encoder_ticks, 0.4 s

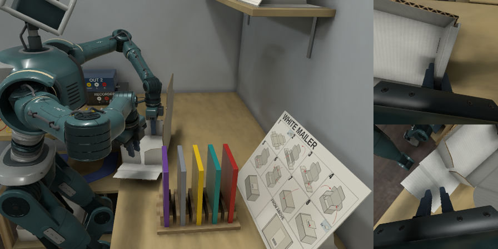R joints 101 60 -106 140 -94 66 -59, 311 -147 122, 9 26 -96, 64 72 26, 20. L joints 102 40 -124 111 89 -61 54, 409 173 29, 1 -1 -100, 26 97 -1, 9. Torso joints 383. Base. Camera 294 -1061 664, 19 88 -44, 98 -20 2
3202,2736,837,3644,983,2795,1373,20,3204,2503,637,3316,3058,1348,2663,9,383,0,0,2048

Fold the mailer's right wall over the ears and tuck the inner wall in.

3150,3041,805,3651,1010,2733,827,15,3201,2502,637,3314,3059,1350,2661,7,383,0,0,2048
